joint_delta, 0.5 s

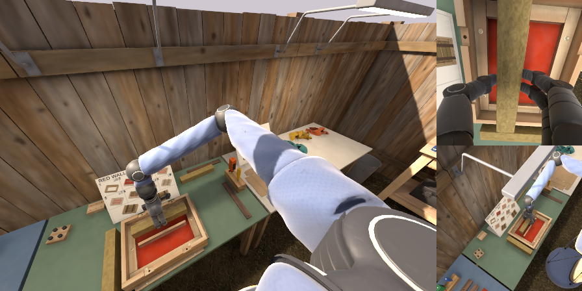R joints 85 15 -110 104 -70 -10 -3, 637 48 142, 0 0 -100, -100 -2 0, 43, tips 0 -34 176, 15 32 178, -15 31 178. Torso joints 905. Base. Camera 135 -43 935, 71 -38 -60, -47 -88 0

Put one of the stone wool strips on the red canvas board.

R484491497490508487504485t500512497i500491498m500491498 B500500500
